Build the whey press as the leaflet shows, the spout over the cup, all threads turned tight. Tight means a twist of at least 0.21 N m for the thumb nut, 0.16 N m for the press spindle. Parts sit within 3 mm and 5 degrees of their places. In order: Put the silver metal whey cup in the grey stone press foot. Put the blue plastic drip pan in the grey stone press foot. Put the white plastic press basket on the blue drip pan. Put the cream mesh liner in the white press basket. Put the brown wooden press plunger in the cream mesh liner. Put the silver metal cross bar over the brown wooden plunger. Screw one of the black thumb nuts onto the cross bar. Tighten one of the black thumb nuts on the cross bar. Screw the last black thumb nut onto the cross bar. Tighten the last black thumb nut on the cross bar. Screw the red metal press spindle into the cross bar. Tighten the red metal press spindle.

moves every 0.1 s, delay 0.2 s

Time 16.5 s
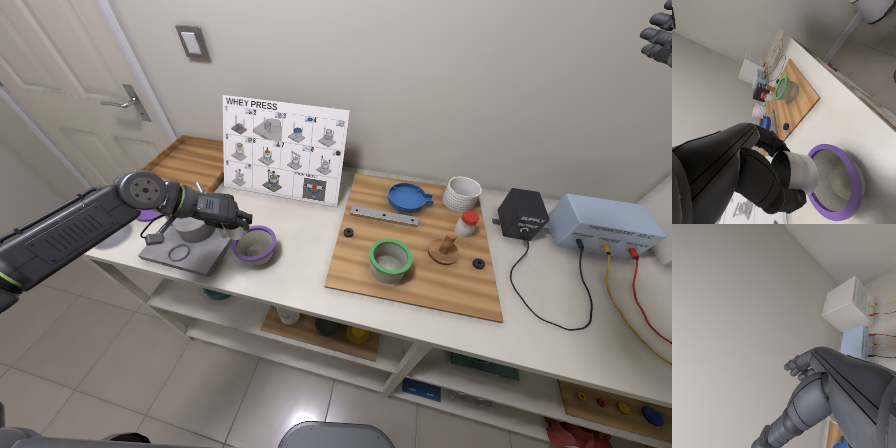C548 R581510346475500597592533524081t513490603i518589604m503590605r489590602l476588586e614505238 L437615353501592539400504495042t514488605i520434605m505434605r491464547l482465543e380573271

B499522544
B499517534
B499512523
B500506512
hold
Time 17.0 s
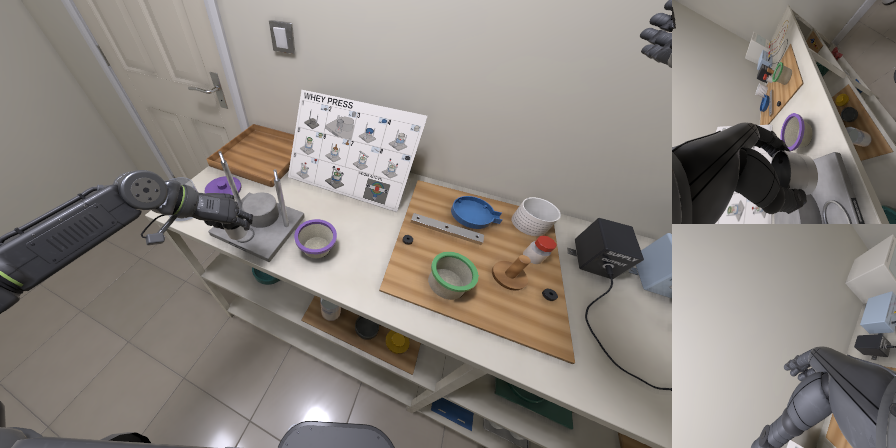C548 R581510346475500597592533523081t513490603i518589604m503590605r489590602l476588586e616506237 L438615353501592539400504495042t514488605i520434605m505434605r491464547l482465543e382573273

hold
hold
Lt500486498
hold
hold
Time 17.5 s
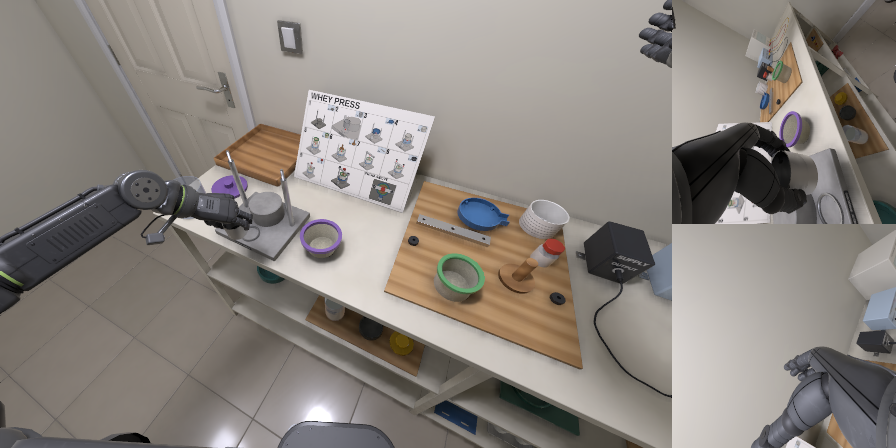C548 R581511346475500597591533524081t513490603i518589604m503590605r489590602l476588586e613505239 L437615354501592539400503495042t514488605i520434605m505434605r491464547l482465543e380573272

hold
hold
L501500500
L499505507
L497512517499500500500
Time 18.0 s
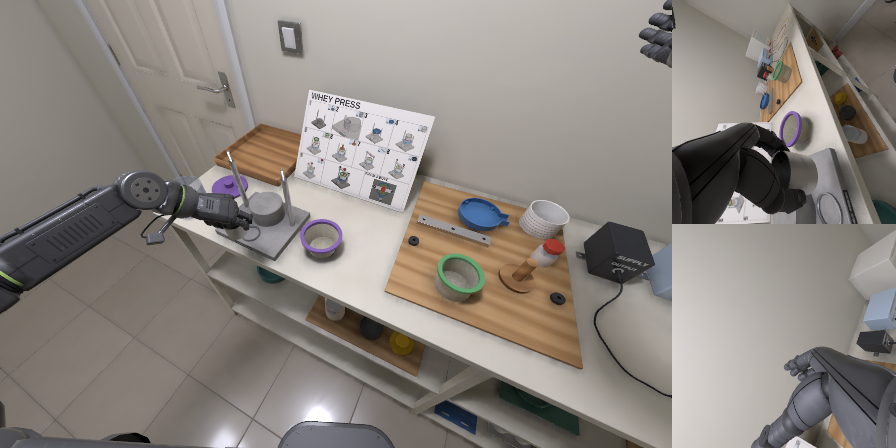C548 R581511346475500597591533524081t513490603i518589604m503590605r489590602l476588586e614505239 L437615354501592539400503495042t513488605i520434605m505434605r491464547l482465543e380573272

L495523531499499501500
L494533544498499501500
L494540550498499502500
L494543549498499502500
L496541534
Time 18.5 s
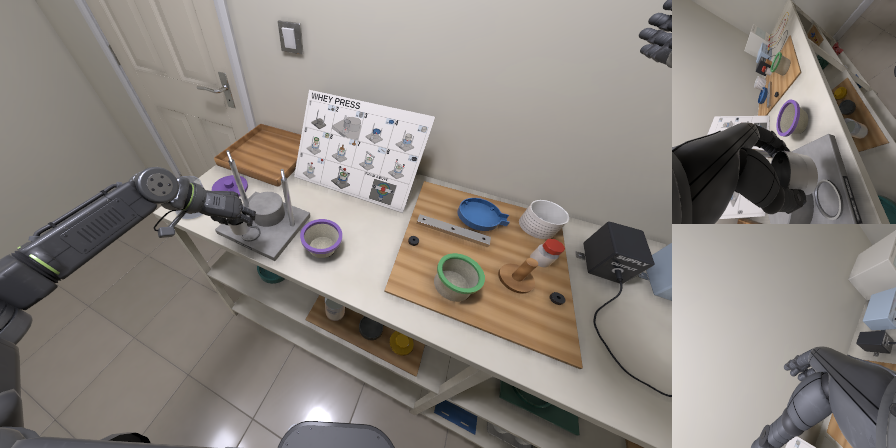C548 R581510346475500597591533524081t513490603i518589604m503590605r489590602l476588586e614505239 L435625366501593537400503495042t513488605i520434605m505434605r491464547l482465543e389580281

L498535518
L499523506
hold
hold
hold
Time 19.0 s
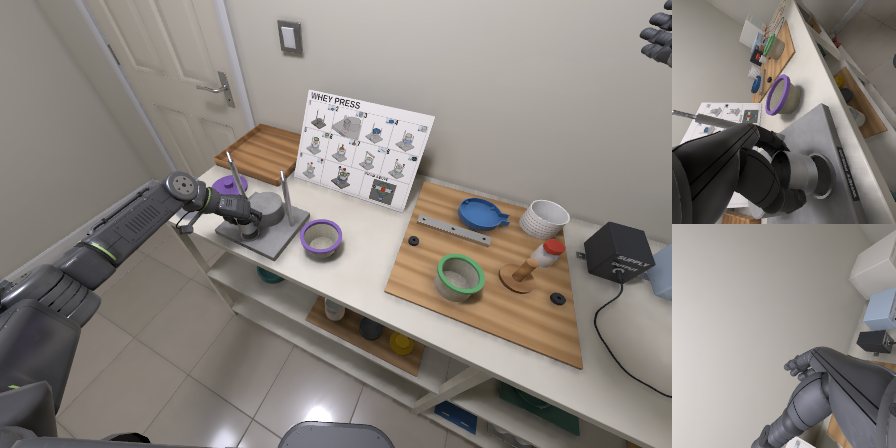C548 R581510345475500597591533524081t513490603i518589604m503590605r489590602l476588586e614506238 L434637375499593536400502494042t513488605i520434605m505434605r491464547l482465543e398585288

hold
hold
L500504498
L500508497
L500510497501500500500
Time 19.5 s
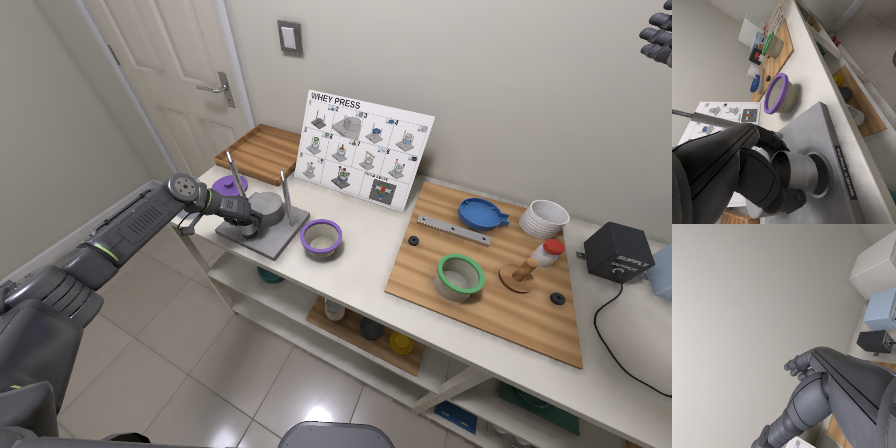C548 R581511346475500597591533524081t513490603i518589604m503590605r489590602l476588586e614505238 L434638375499593536400501494042t513488605i520434605m505434605r491464547l482465543e398585288

L500510498
L500509499
L500508499
hold
hold
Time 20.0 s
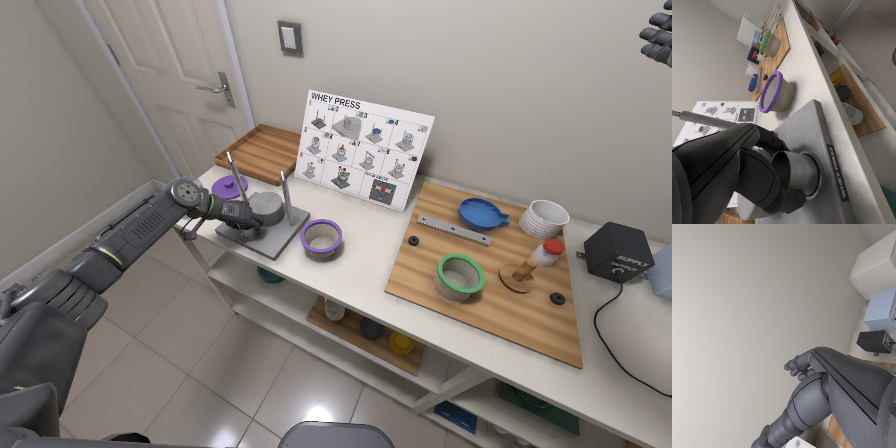C548 R581510346475500597591533524081t513490603i518589604m503590605r489590602l476588586e614505238 L434642375499593537400501494042t513488605i520434605m505434605r491464547l482465543e399587288

L500501498
Lt499486498m499506499
hold
hold
Lt501493500i500503500m500503500
Lt501500500i501500500m501500500
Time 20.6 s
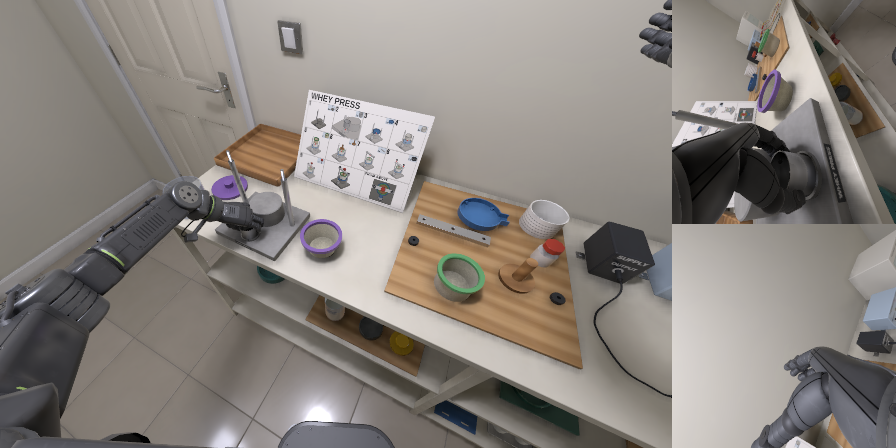C548 R581511346475500597591533524081t513490603i518589604m503590605r489590602l476588586e614506239 L434643375499593537400501494041t512488604i520434605m504434605r491464547l482465543e399587288

Lt501501500i500499500m501499500
Lt501501500i500498500m501498500
Lt501502500i500498500m500498500
Lt500503500i500497500m500497500
Lt500508500i500492500m500492500r500502502l500500502
Lr500502503l500501503
Lr500501505l500502505
Lr500501504
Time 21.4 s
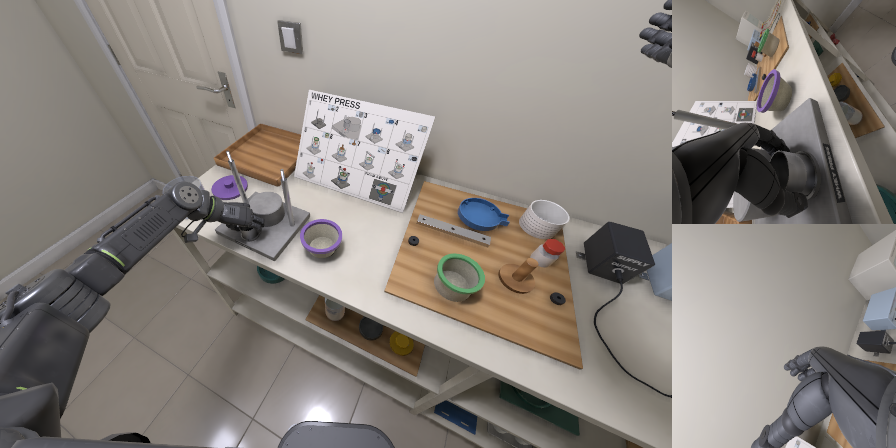C548 R581510346475500597591533524081t513490603i518589604m503590605r489590602l476588586e614505238 L434643374499593537400501494051t512493605i520429605m505429605r491464547l482465543e399587288

Ll500500503
Lr500500502l501500501
L500494499r500500502l501500501
L500486499l501500501
L499475497t500495500i500506500m500506500r500500502l500500502
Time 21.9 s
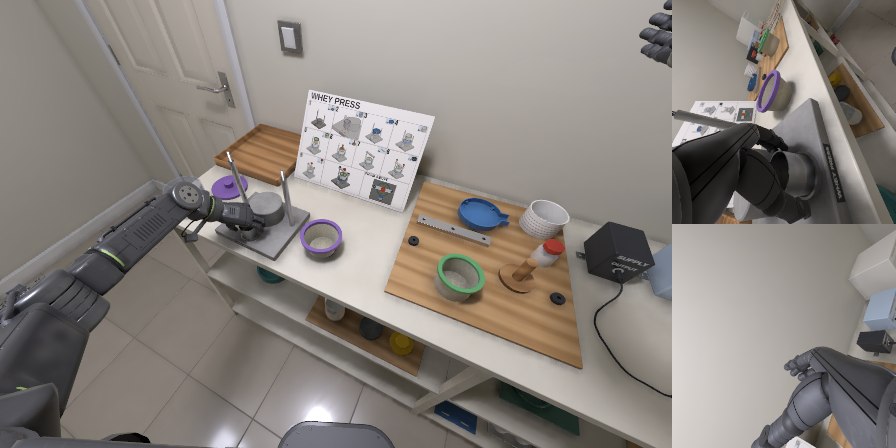C548 R581510346475500597591533524081t513490603i518589604m503590605r489590602l476588586e614505238 L434643374499593537400501494062t512498605i520424605m505424605r491466553l482467549e399587288

L498466494t500489500i500511500m500511500l500500501e485484496
L493460484t500489500i500512500m500512500
L486458470t500489500i500512500m500512500
L480460459t500490500i500511500m500511500
L477462453t500490500i500505500m500506500
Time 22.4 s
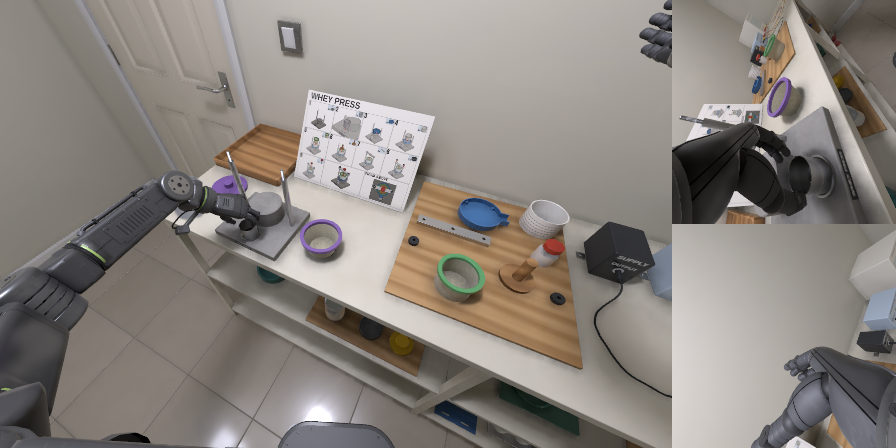C548 R581511346475500597591533524081t513490603i518589604m503590605r489590602l476588586e614506238 L433632372499593537400501494041t512488605i520435605m505435605r492466555l482467550e395583286

L479467456t500501500i500501500m500501500
L483473464t500496499i499504499m500504499r500500499
L489482475t500498500i500503500m500502500r500500501
L494490486t500496499i500502499m500502499r501500500
Lt501492499i500503500m500503499r500500499l500500499
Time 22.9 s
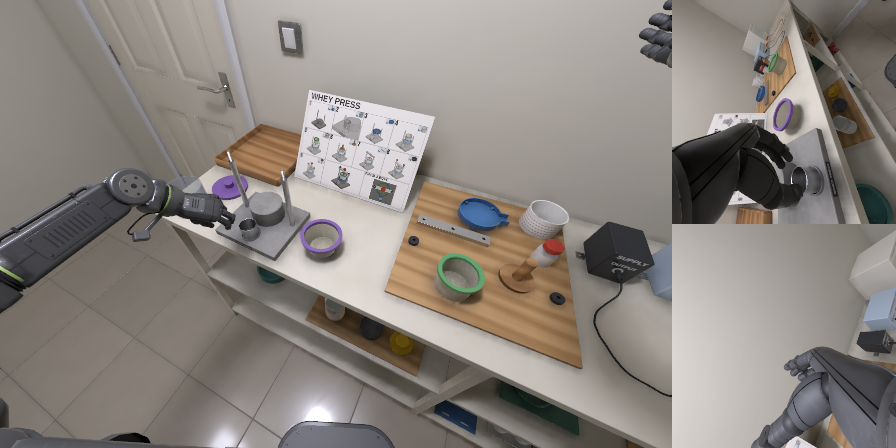C548 R581510346475500597591533524081t513490603i518589604m503590605r489590602l476588586e614506239 L425618356499593537400501494022t513479604i520444605m505444605r492466555l482467550e380573271

Lt500499500i500500501m500501500r500500499l501500500
Lt500495499i500502500m500503500l500500499
Lt499502501i500499500m500498501r500500501l500500501
hold
B500498499
Li500499500 B500493497
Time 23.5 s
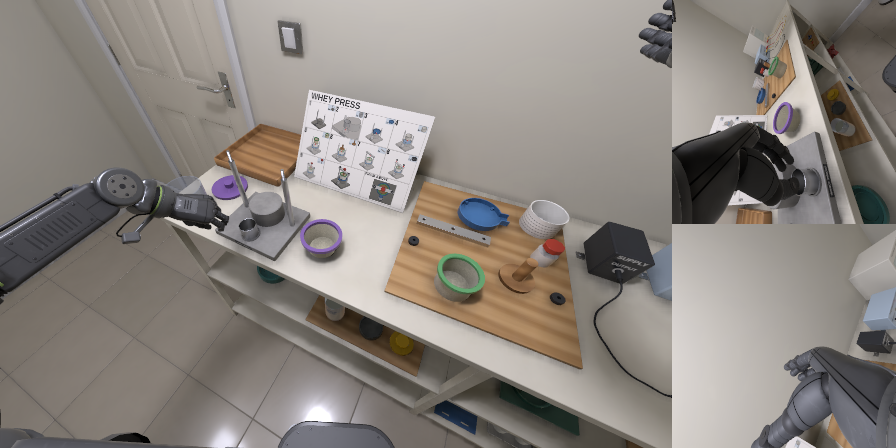C548 R581511346475500597591533524081t513490603i518589604m503590605r489590602l476588586e614505239 L424617354499593537400501494018t512476604i520445605m505445605r492466555l482467550e379572269

B501486494
B501478490
B501470486
B501463483
L503498498 B501457481
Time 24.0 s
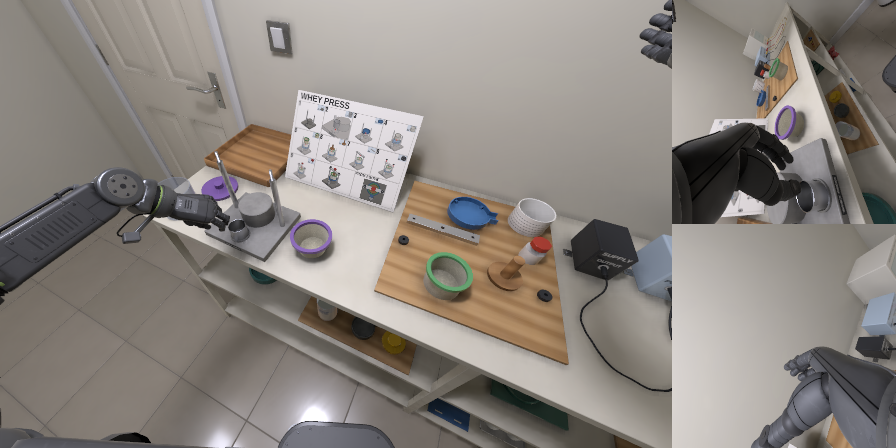C548 R582510346475500597592533524081t513490603i518589604m503590605r489590602l476588586e616506238 L425618354499593537400502494020t512477605i520445605m505444605r492466556l482467550e380572269

B501451478
B501446476
B501442474
B501438472
B501435470
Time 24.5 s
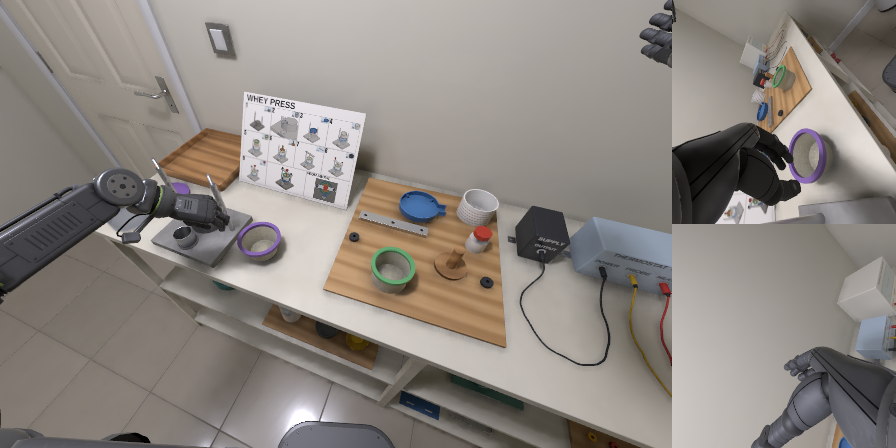C548 R581510346475500597592533524081t513490603i518589604m503590605r489590602l476588586e615506238 L425617354499593537400502494020t512477605i520444605m505444605r492466556l482467550e379572269

B501433470
B501432469
B501431469
B501432469
B501434470
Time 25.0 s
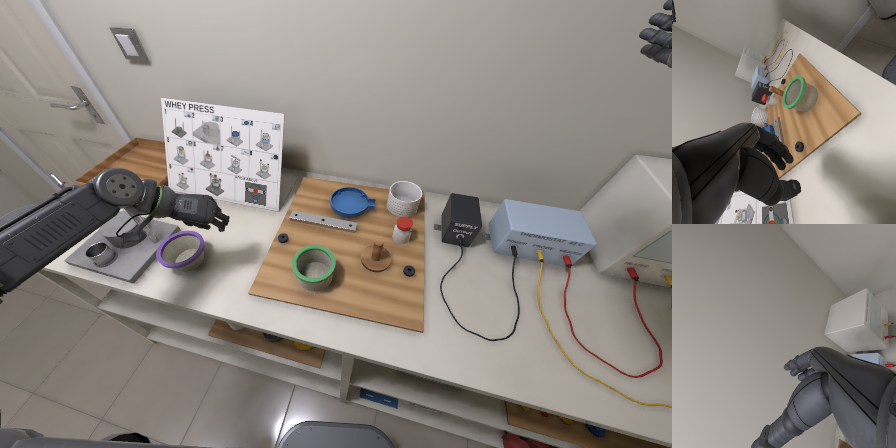C548 R581511346475500597591533524081t513490603i518589604m503590605r489590602l476588586e614505238 L424617354499593537400501494020t512477605i520444605m505444605r492466556l482467550e379572269

B501436471
B501439473
B501443475
B501448477
B501454479
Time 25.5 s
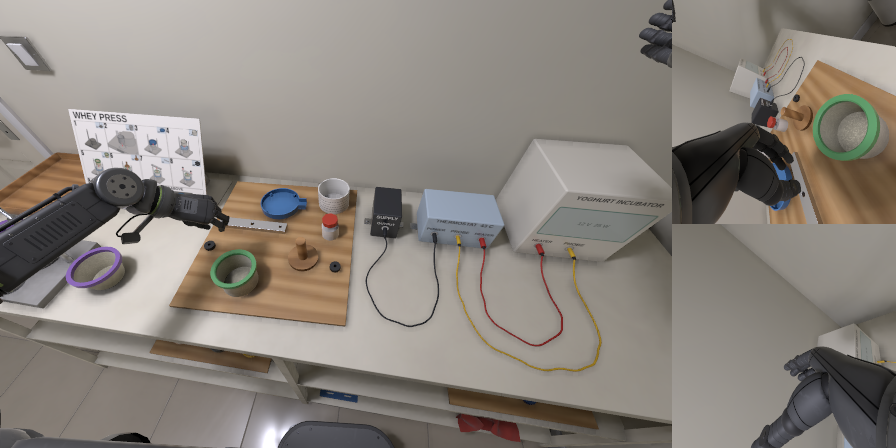C548 R581511346475500597591533524081t513490603i518589604m503590605r489590602l476588586e613506238 L424617354499593537400501494020t512477605i520444605m505444605r492466556l482467550e378572269

B501460482
B501467485
B500474488
B500481491
B500489495
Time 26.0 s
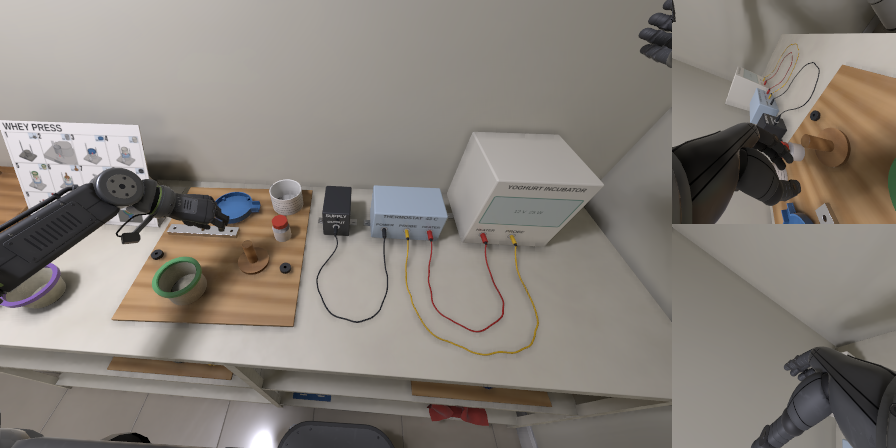C548 R581511346475500597591533524081t513490603i518589604m503590605r489590602l476588586e613505239 L424617354499593537400501494020t512477605i520444605m505444605r492466556l482467550e377572269

hold
hold
L497501501500497499500
L499501504501492498500
L500502507501486497500
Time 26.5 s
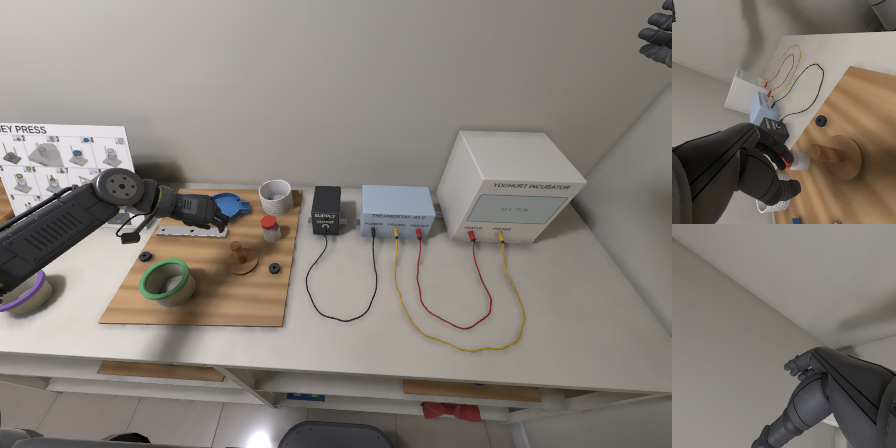C548 R581510346475500597591533524081t513490603i518589604m503590605r489590602l476588586e614505239 L424617354499593537400501494020t512477605i520444605m505444605r492466556l482467550e379572269

L500503510502481496500
L499504512502478495500
L498505513502476494500
L498505514502475494500
L498505514502475494500
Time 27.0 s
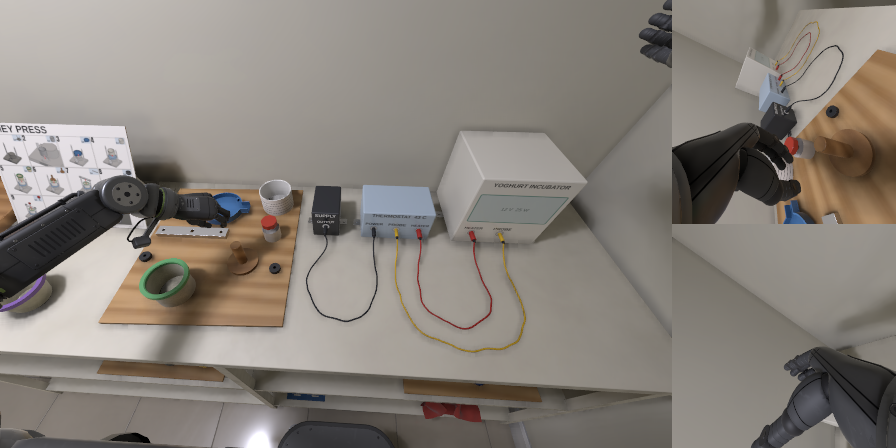C548 R581511346475500597591533524081t513490603i518589604m503590605r489590602l476588586e614505239 L423619359495593537405507470020t512477605i520444605m505444605r492466556l482467550e378573268

L499504514502475494500
L499504514502475494500
L499504514502475494500
L498505515503474494500
L498505515503474494500
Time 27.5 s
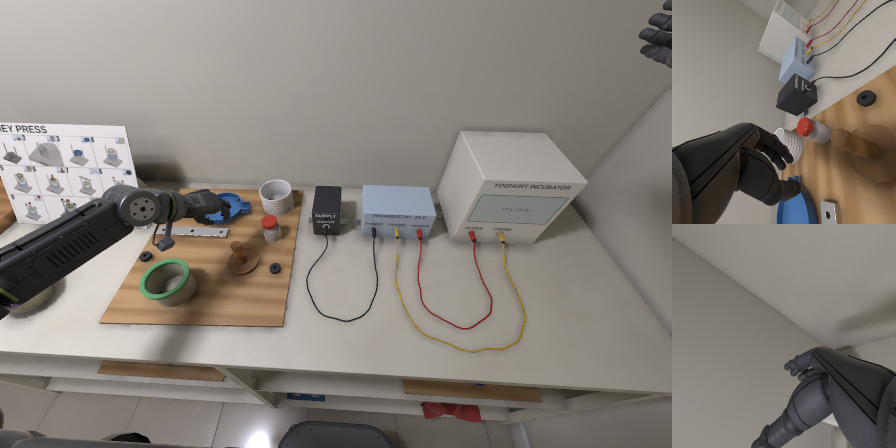C548 R581511346475500597591533524081t513490603i518589604m503590605r489590602l476588586e614505239 L422621365489593536422515440020t512477605i520444605m505444605r492466556l482467550e379574268

L498505515503474494500
L498505515502474494500
L498504515502474494500
L498504515502474494500
L498504515503474494500
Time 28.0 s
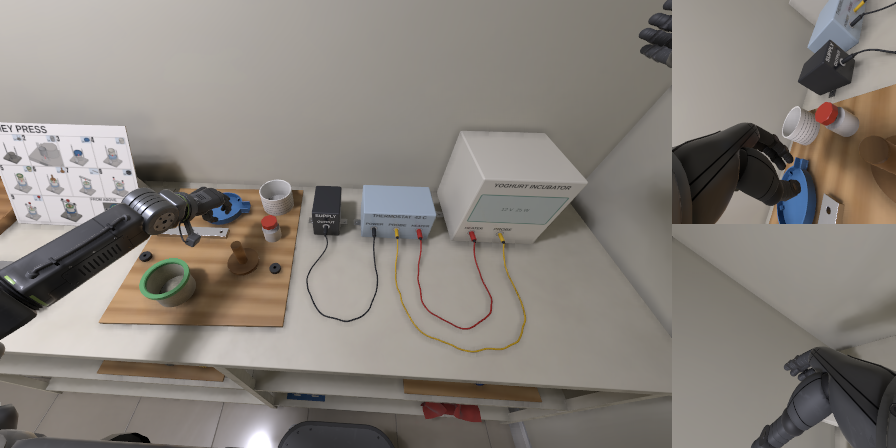C548 R581511346475500597591533524081t513490603i518589604m503590605r489590602l476588586e614505239 L421623370486593534445521419020t512477605i520444605m505444605r492466556l482467550e382579270

L498505515503474495500
L497505515502474495500
L497505515502474495500
L497505515502474495500
L498505515502474495500
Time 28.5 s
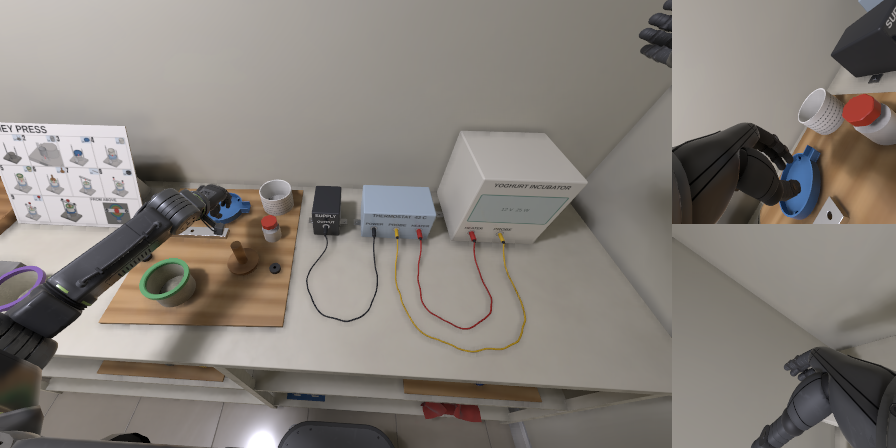C548 R581511346475500597591533524081t513490603i518589604m503590605r489590602l476588586e614505239 L420626377481593531481527406020t512477605i520444605m505444605r492466556l482467550e390591274

L498505515502474494500
L497505514502474494500
L497505514502474494500e530512520
L497505514501474495500e531509521
L498505515501474495500e532506523
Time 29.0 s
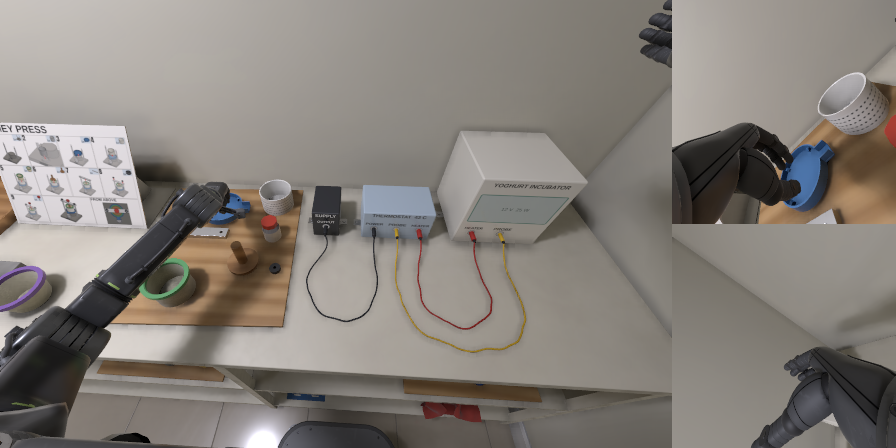C548 R581511346475500597591533524081t513490603i518589604m503590605r489590602l476588586e614505239 L419628383480594527513530405020t512477605i520444605m505444605r492466556l482467550e399597279

L498505515501474495500
L498505514502474495500
L498506513502474495500
L498507511502474495500
L498509507501474495500
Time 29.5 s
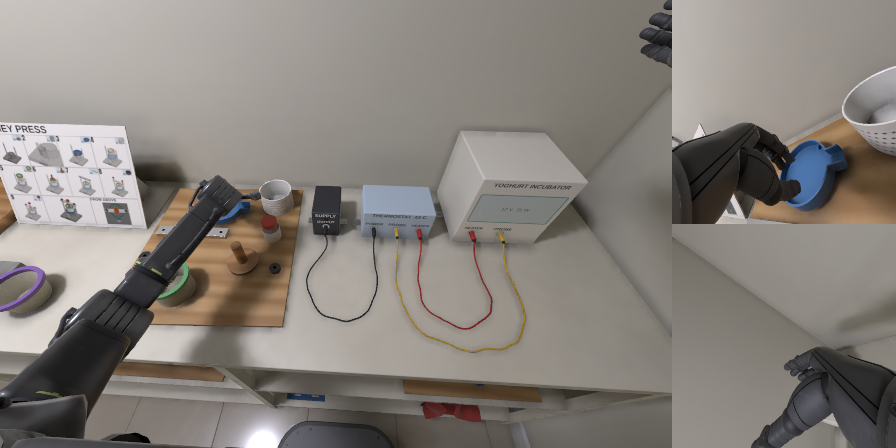C548 R581510346475500597591533524081t513490603i518589604m503590605r489590602l476588586e614505238 L418630389479595521550529418020t512477605i520444605m505444605r492466556l482467550e413600288

L499512504501476495500
L500515501501481496500
L500517499500488497500
L500513499
hold
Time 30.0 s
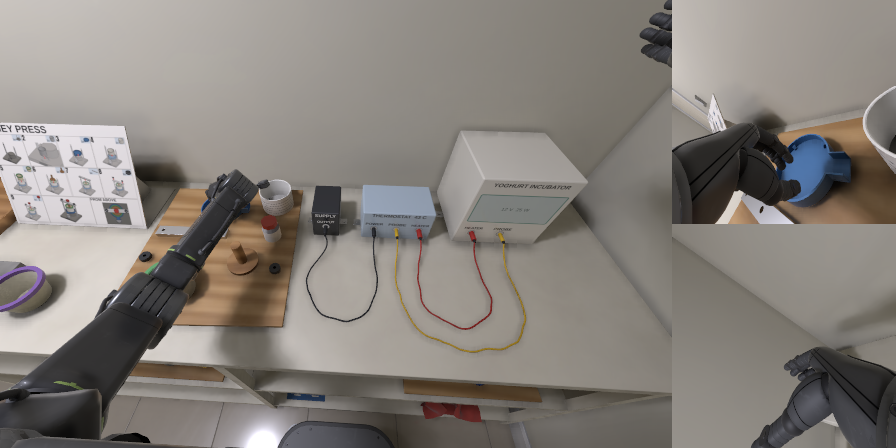C548 R581511346475500597591533524081t513490603i518589604m503590605r489590602l476588586e613505238 L417635391480596517573526437020t512477605i520444605m505444605r492466556l482467550e424599295

L499503499500499500500
hold
hold
hold
hold
hold
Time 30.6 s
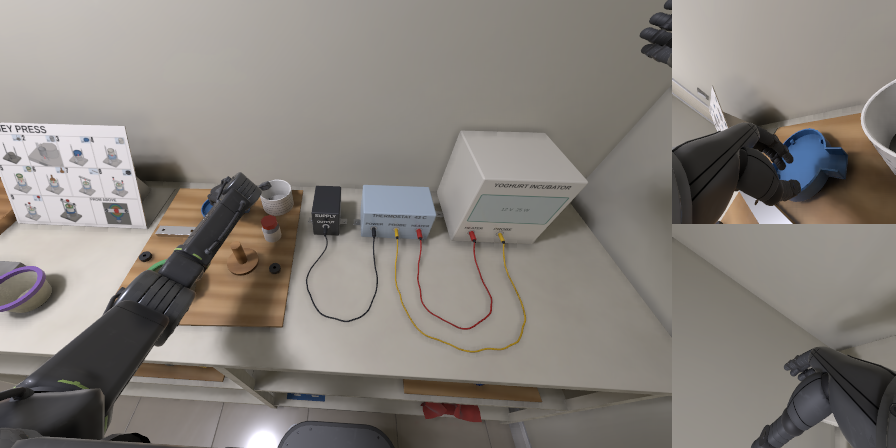C548 R581510346475500597591533524081t513490603i518589604m503590605r489590602l476588586e614505238 L417637391480597516575526439020t512477605i520444605m505444605r492466556l482467550e425599295

hold
L500499499
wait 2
L501506498
L501514498
L501522498
L501525498501499500500
L500523498
L500518498
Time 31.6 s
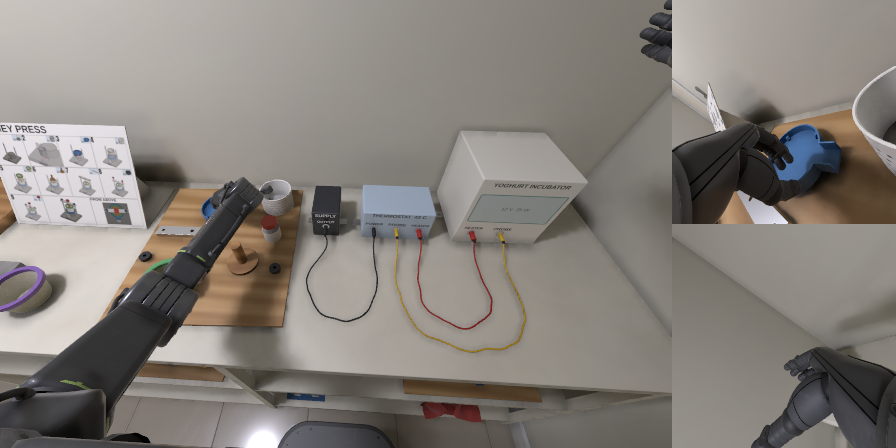C548 R581510346475500597591533524081t513490603i518589604m503590605r489590602l476588586e614505238 L418643391480597516575526439020t512477605i520444605m505444605r492466556l482467550e427600295

L500511498
hold
hold
Lt500496500i500502500m500503500
L499500499t500494500i500504500m500505500
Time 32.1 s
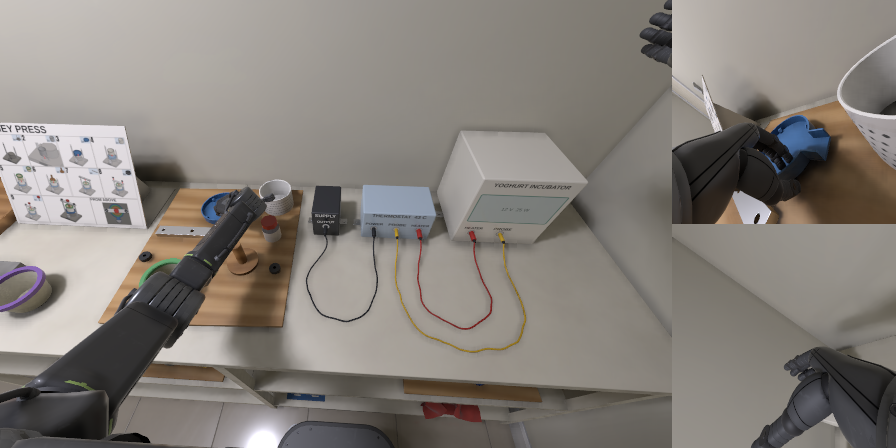C548 R581510346475500597591533524081t513490603i518589604m503590605r489590602l476588586e614505238 L418648391480596516575526439020t512477605i520444605m505444605r492466556l482467550e428600295

Lt500494500i500504500m500505500
Lt500494500i500504500m500500499
Lt500494499i500505500
Lt500494500m500498500
Lt500494499i500505500
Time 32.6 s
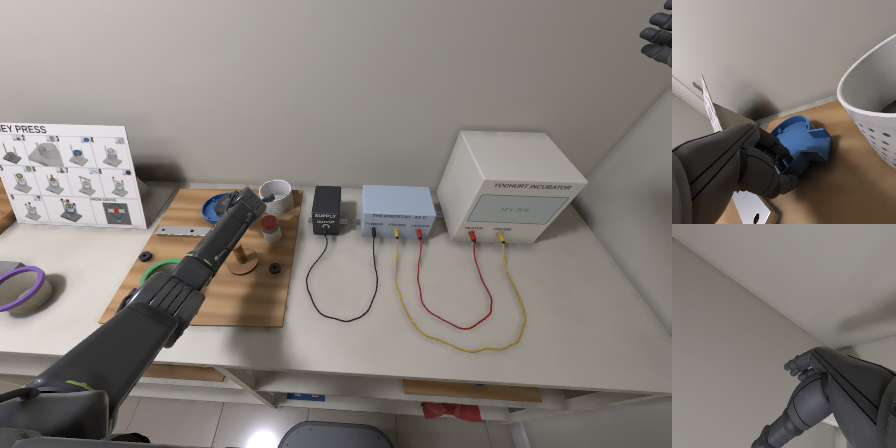C548 R581510346475500597591533524081t513490603i518589604m503590605r489590602l476588586e614505238 L418648391480596516575526439008t512469605i520450605m505447605r492466556l482467550e429600295

Lt501500500i500505500
Lt500499499i500503500
Lt501494498i499502499m500503499r500500499l500500499
Lt501487496i499503498m500505498r500500498l500500498
L500499499t501485494i499505497m500506497l501500498
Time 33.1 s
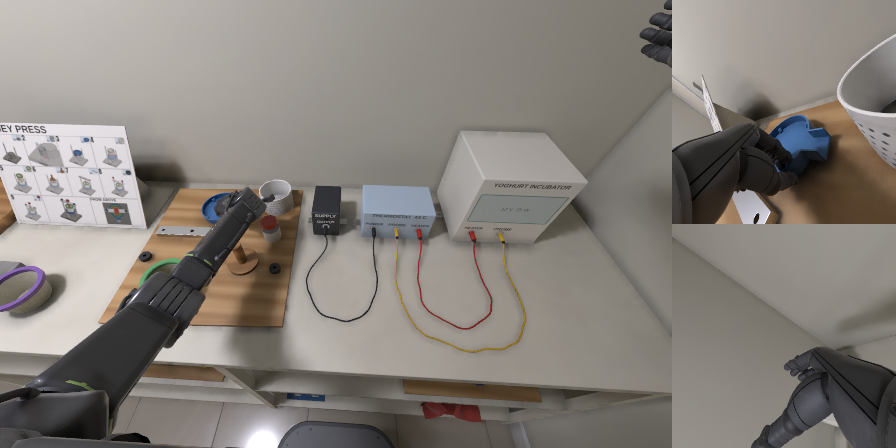C548 R581510346475500597591533524081t513490603i518589604m503590605r489590602l476588586e614505238 L418648391480596516575526439005t513467605i520454606m505446605r492466555l482467550e429600295

L500497499t501487495r500500497l501500498
L500489499l501499498
L500479499500501500500i498506498r500500498
L499471499500505500500r500500498l500500498
L499468497501510500500e477499492
L498468494502516500500t501489496m499507498r500500498l500500498
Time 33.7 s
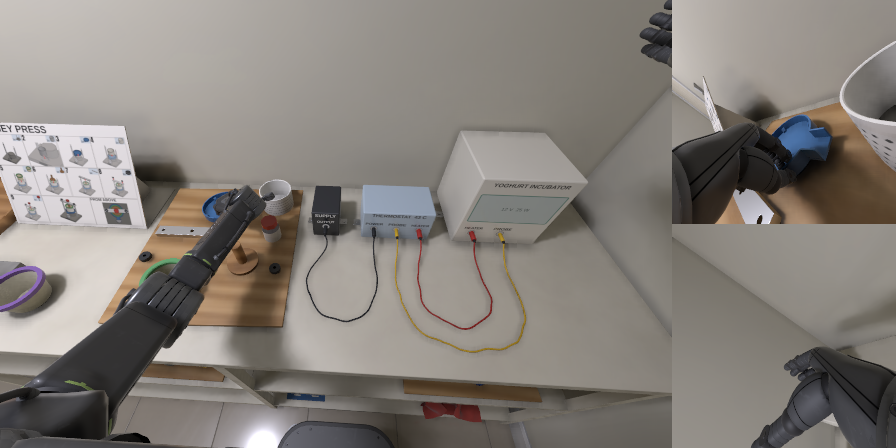C548 R581510346475500597591533524081t513490603i518589604m503590605r489590602l476588586e614505238 L418645391480597516575526439002t513464604i520453605m506446605r492466552l483466547e427600295

L498469489502521500500
L497470486503525499500t502490496i499507497r500500498l500499498
L497470483503527499500
L497470483503527499500
L497470482503527500500t503489496m500505498r500499499l500499499
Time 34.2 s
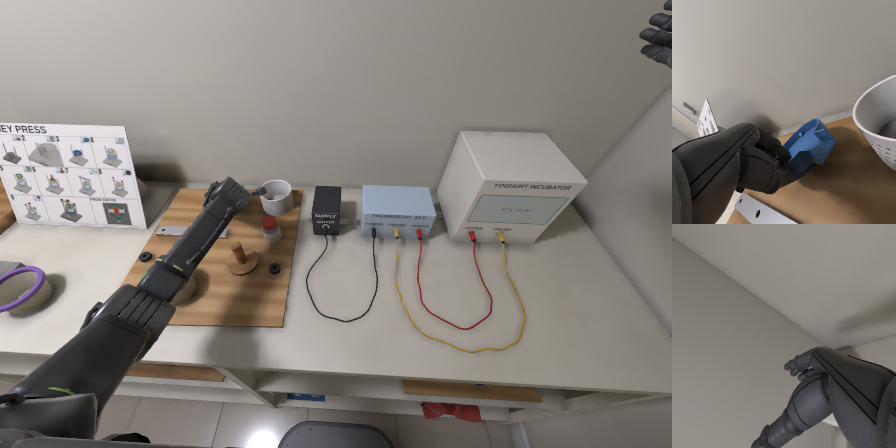C548 R581511346475500597591533524081t513490603i518589604m503590605r489590602l476588586e614506238 L418633389485596523558528424001t511464604i520453605m505447605r492466549l482466544e413601286

L497470483503527500500
L497471483503527500500
L497471483503528499500
L496470483503528499500r499499499
L496470483503527499500
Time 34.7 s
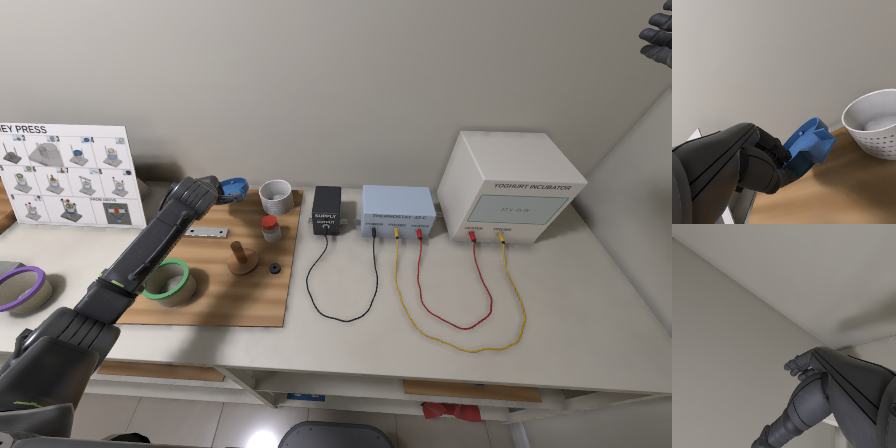C548 R581511346475500597591533524081t513490603i518589604m503590605r489590602l476588586e614506239 L417622383494595530527531409001t512464604i520453605m505448605r492465548l482465543e397596277

L496470483504527499500
L496470483503527499500
L496470483503527499500
L496470483503527499500
L496469484503527499500
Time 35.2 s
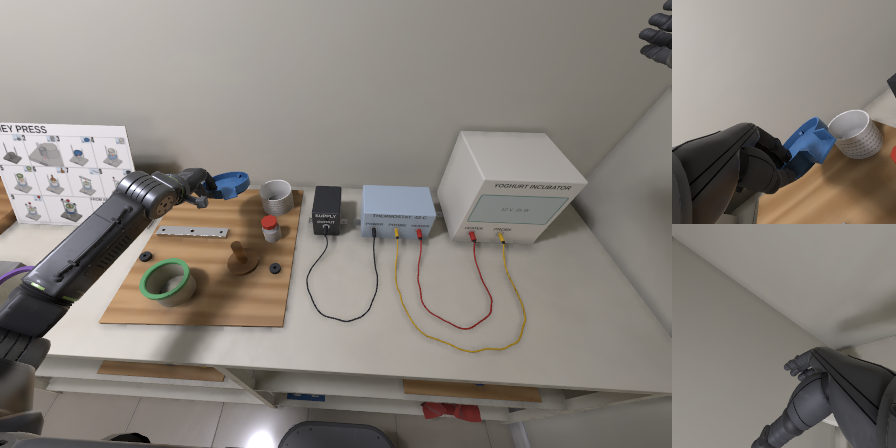C548 R581511346475500597591533524081t513490603i518589604m503590605r489590602l476588586e614506239 L416611377506594534493534406001t512464604i520453605m505448605r491465547l482465543e384585269

L496469484503527498500
L496469485503527498500
L496469485504527498500
L496469485504527499500
L497469485504527499500
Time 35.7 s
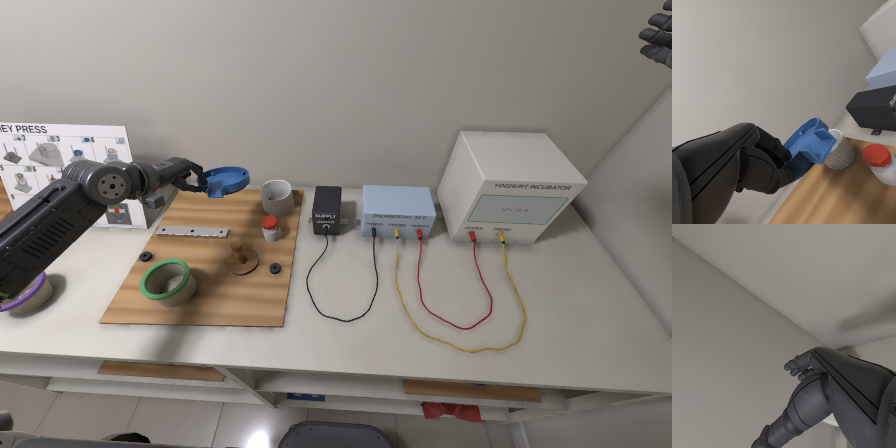C548 R581511346475500597591533524081t513490603i518589604m503590605r489590602l476588586e614506239 L416601371518593532463537414001t512464604i520453605m505448605r491465547l482465543e379576266

L497469484504527499500
L497470485503527499500
L497471485503526498500
L498475488502522499500
L499481490502517499500
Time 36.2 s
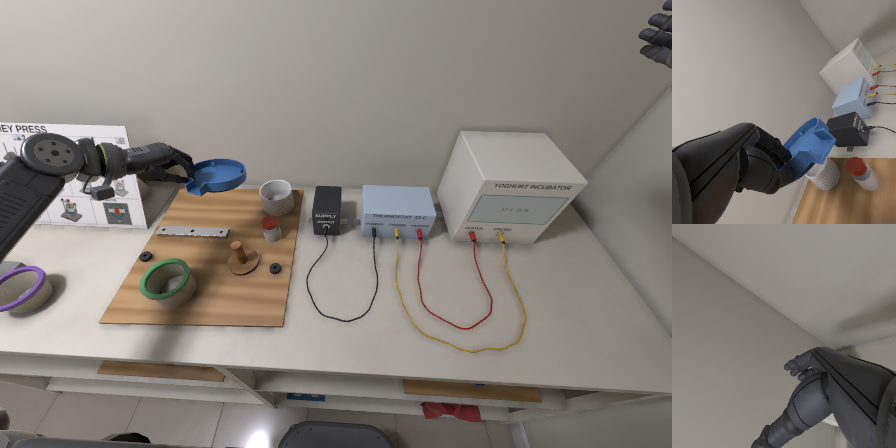C548 R581511346475500597591533524081t513490603i518589604m503590605r489590602l476588586e614506239 L415589365529592528436540434001t512464604i520453605m505448605r491465547l482465543e378574267

L500487493501511499500
hold
hold
hold
hold
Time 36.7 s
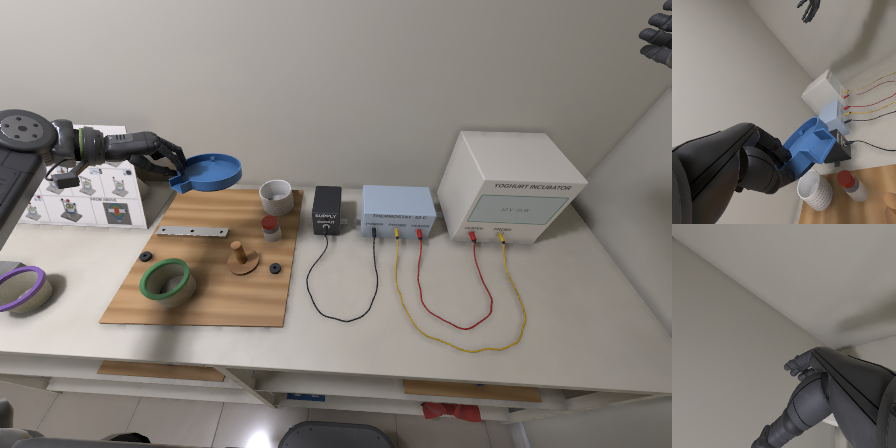C548 R581511346475500597591533524081t513490603i518589604m503590605r489590602l476588586e614505239 L414582362536591523424542451001t512464604i520453605m505448605r491465547l482465543e380573272

Lt503490497r500499500
hold
hold
hold
L501500499
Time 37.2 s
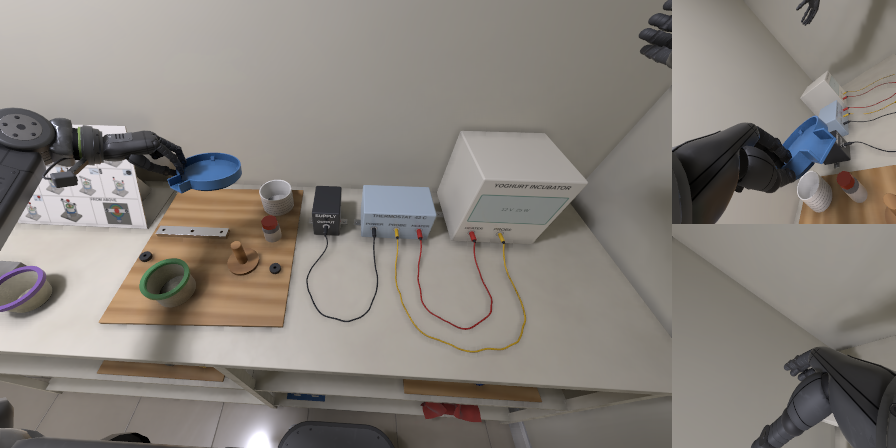C548 R581511346475500597591533524081t513490603i518589604m503590605r489590602l476588586e614505239 L414582362536591523423542451001t512464604i520453605m505448605r491464547l482465543e380573272

hold
hold
hold
B500505501
B499512502
B499519503
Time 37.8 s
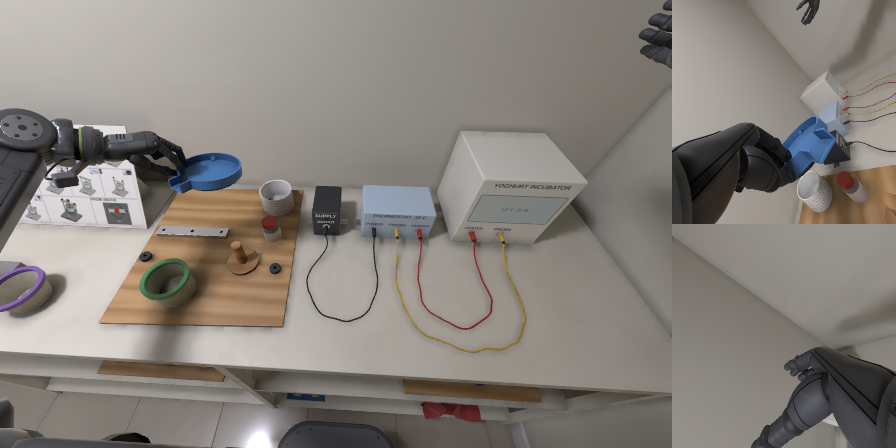C548 R581511346475500597591533524081t513490603i518589604m503590605r489590602l476588586e613505239 L414583362536591523423542451001t512464604i520453605m505448605r491464547l482465543e380573272

B498525505
B498531506
B497536507
B497541508
B497546509
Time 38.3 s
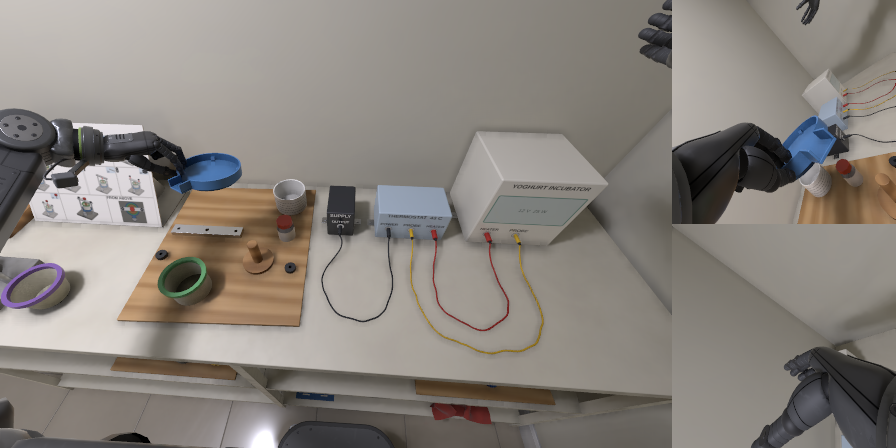C548 R581511346475500597591533524081t513490603i518589604m503590605r489590602l476588586e611506239 L414583362536591523423542451001t512464604i520453605m505448605r491464547l482465543e378573272

B497551510
B496555511
B495558511
B495561512
B496564512
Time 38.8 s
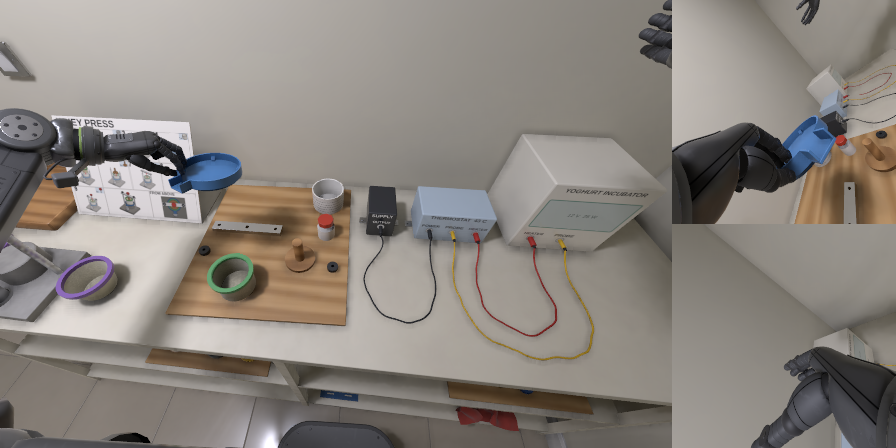C548 R581511346475500597591533524081t513490603i518589604m503590605r489590602l476588586e610506239 L414583362536591522423542451001t512464604i520453605m505448605r491464547l482465543e376573271

B496565513
B495566513
B494567513
B495567513
B495566513
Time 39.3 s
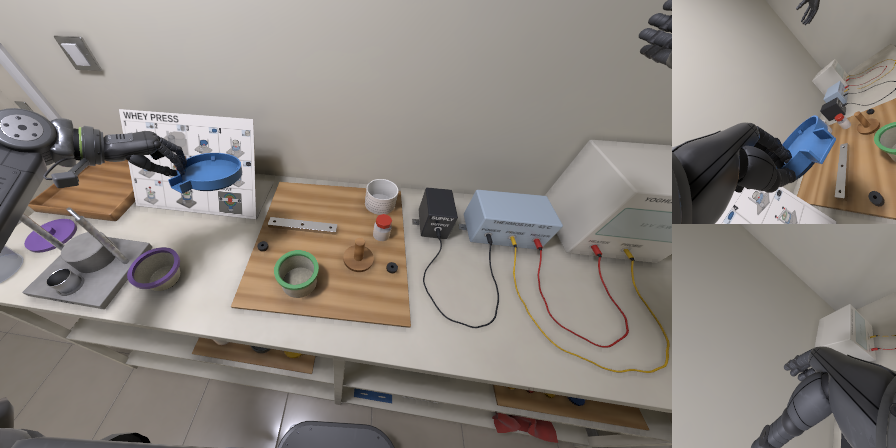C549 R581511346475500597591533524081t513490603i518589604m503590605r489590602l476588586e610505239 L414583362536591522423542451001t512464604i520453605m505448605r491464547l482465543e376573271

B495565513
B495563512
B496561512
B496558511
B496554510
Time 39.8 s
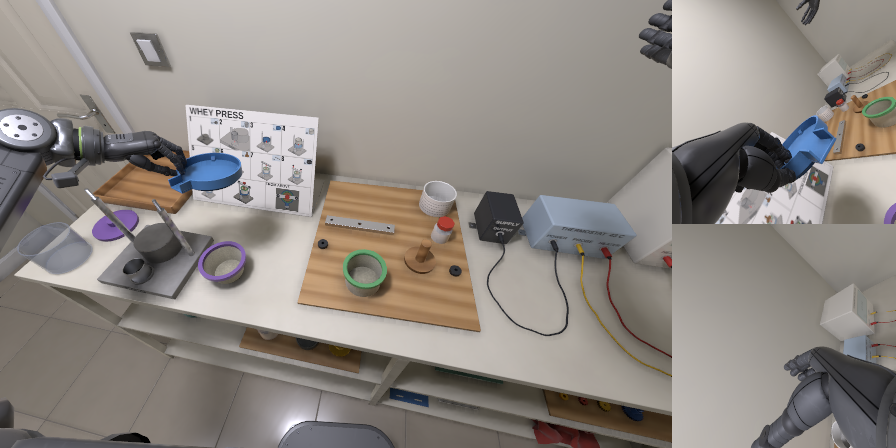C548 R581510346475500597592533524081t513490603i518589604m503590605r489590602l476588586e614505239 L415583362536591523424542451001t512464604i520453605m505448605r491464547l482465543e381573272

B496549509
B497545509
B498540508
B498535507
B498529506
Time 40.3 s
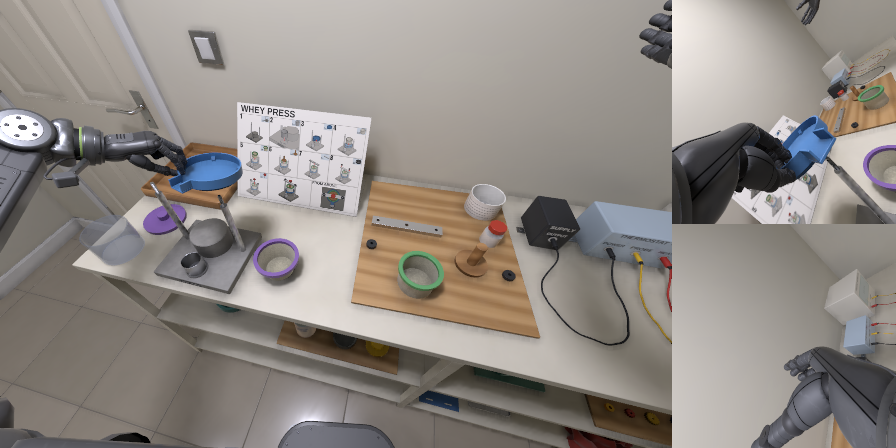C548 R581510346475500597592533524081t513490603i518589604m503590605r489590602l476588586e613506239 L415583362536591523424542451001t512464604i520453605m505448605r491464547l482465543e379573272

Lt503490496i498508497 B498523504
B499517503
B499510502
hold
hold
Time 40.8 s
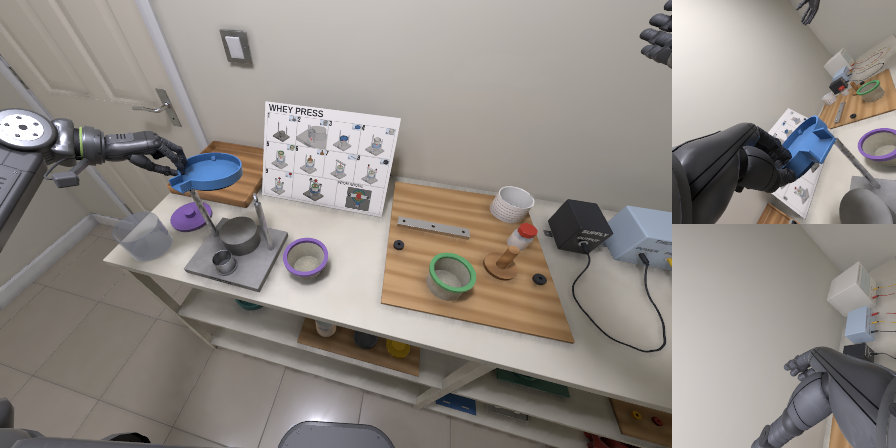C548 R582510346475500597592533524081t513490603i518589604m503590605r489590602l476588586e615506239 L415583362536591523424542451001t512464604i520453605m505448605r491464547l482465543e381573272

hold
hold
hold
hold
hold
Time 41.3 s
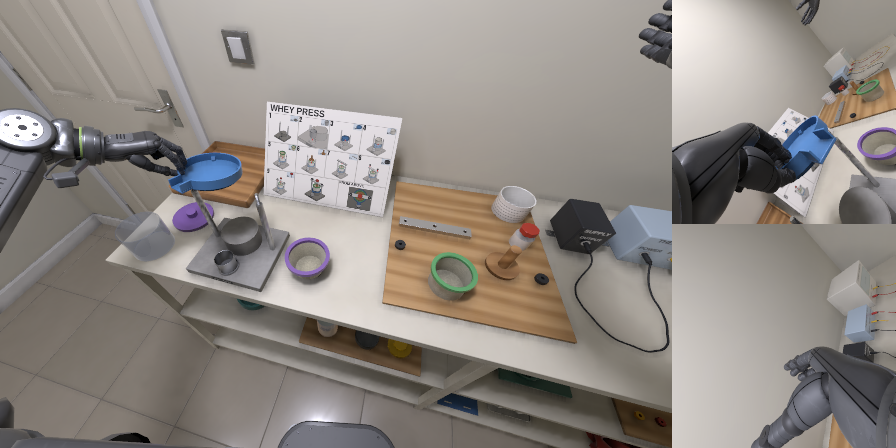C548 R581511346475500597591533524081t513490603i518589604m503590605r489590602l476588586e613505239 L414583362536591523423542451001t512464604i520453605m505448605r491464547l482465543e380573272

hold
hold
L502509498501498500500
L502522496503496499500
L503540494505493498500
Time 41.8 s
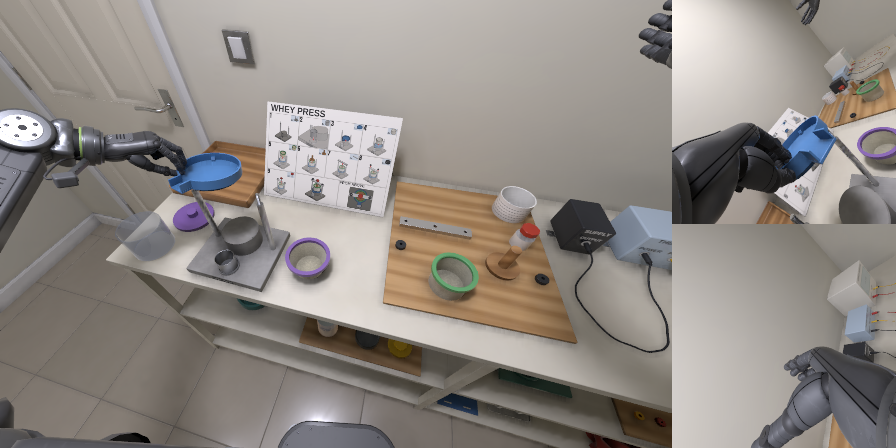C548 R581511346475500597591533524081t513490603i518589604m503590605r489590602l476588586e614505239 L414583362536591523423542451001t512464604i520453605m505448605r491464547l482465543e380573272

L504555492506490497500
L505566492507488497500
L506572491508487497500
L506574491508487497500e508534471
L506571491508488497500e513536474
